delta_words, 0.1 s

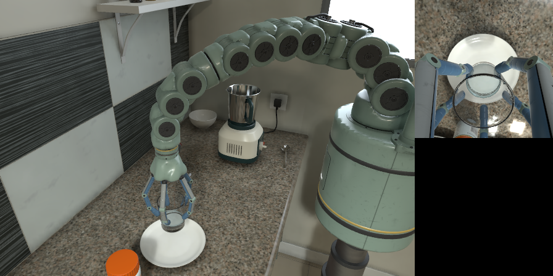R -103 608 664, 1 100 1, 44 0 -90, 68, tips 0 -41 191, 38 -12 191, 23 32 191, -24 32 191, -38 -12 191. Camera 738, 0 48 88, 100 0 0

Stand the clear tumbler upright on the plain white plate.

R left 2 down 40 near 5 tipnear 1 close 15t500525493i468510490m481474490r519474490l532510490
